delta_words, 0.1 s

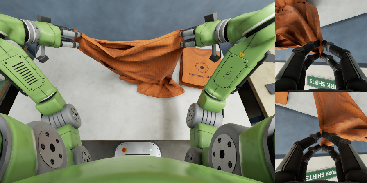R 185 345 410, -35 67 65, -88 0 -47, 0, tips 18 -5 148, 18 10 148, -18 7 148, -18 -8 148. L -245 347 410, 35 67 66, -88 0 47, 0, tips 19 8 148, 18 -8 149, -18 -10 148, -18 6 148. Base. Head 0 63. Camera 777, 0 89 45, 100 0 0

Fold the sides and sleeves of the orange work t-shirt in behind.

R up 1 near 1 tipaway 0t500520489i500472485m500474485r500526485 L up 1 near 1t500480490i500530483m500527485r500471483 B455511499
